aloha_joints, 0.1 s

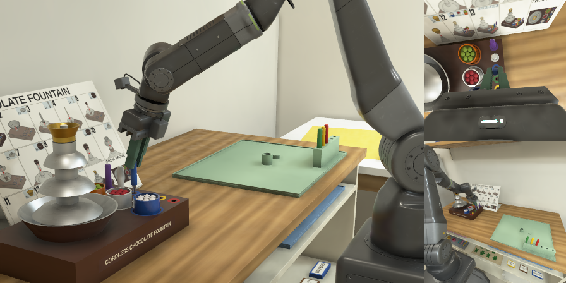R joints -25 35 87 -13 40 35, 609 147 972, 34 0 -94, -3 -100 -1, 12. Torso joints 441. Base. Camera -85 1093 1296, 46 -86 -23, -88 -47 0
[-0.432, 0.605, 1.525, -0.229, 0.702, 0.615, 0.11, 0.441, 0.000, 0.000, 0.000]

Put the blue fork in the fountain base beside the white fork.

[-0.432, 0.629, 1.544, -0.241, 0.660, 0.631, 0.08, 0.441, 0.000, 0.000, 0.000]
